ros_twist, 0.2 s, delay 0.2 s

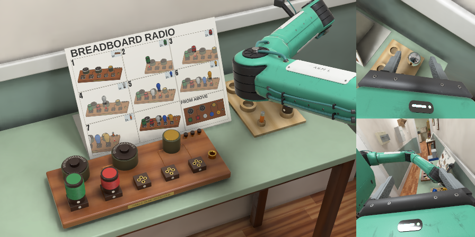R 480 -226 461, 9 99 -7, 99 -10 -9, 110. L 721 -7 153, 64 10 -76, 15 -99 0, 69. Camera -190 1024 1082, 59 -45 -67, -60 -80 1

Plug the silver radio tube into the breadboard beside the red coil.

right_twist: {linear: {x: 0.000, y: 0.000, z: 0.000}, angular: {x: 0.00, y: 0.00, z: 0.00}}
right_gripper: {position: 0.110}
left_twist: {linear: {x: 0.014, y: -0.001, z: -0.081}, angular: {x: 0.00, y: 0.00, z: 0.00}}
left_gripper: {position: 0.069}
